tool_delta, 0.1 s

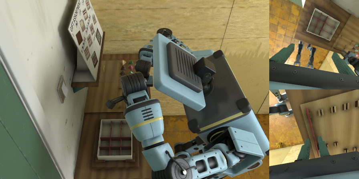R 35 1090 1022, 0 100 0, -100 0 -1, 23. L -23 779 610, -5 99 16, -18 -16 97, 110. Camera 1150, -1 72 69, 100 1 0

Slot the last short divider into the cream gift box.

R500500517501500500497 L500500500500500500500
